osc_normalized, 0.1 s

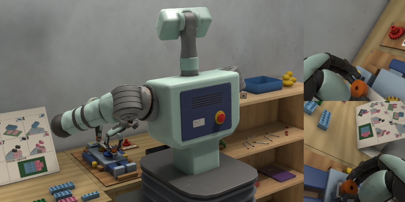R 393 111 101, 0 -1 -100, 53 85 -1, 20, tips 13 24 104, 20 56 105, 5 57 105. L 559 102 100, -1 1 -100, -93 37 1, 32, tips 12 -17 104, 20 -62 105, 5 -61 105. Base. Camera -1024 862 754, 80 -54 -27, -56 -83 -2

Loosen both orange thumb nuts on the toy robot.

[0.002, 0.001, 0.002, -0.003, 0.004, 0.269, 0.88, 0.000, 0.000, 0.000, 0.000, 0.000, 0.000, 0.000, 0.000, 0.000, 0.000, 0.000, 0.000, -0.002, -0.006, -0.283, 0.20, 0.000, 0.000, 0.000, 0.000, 0.000, 0.000, 0.000, 0.000, 0.000, 0.000, 0.000, 0.000]
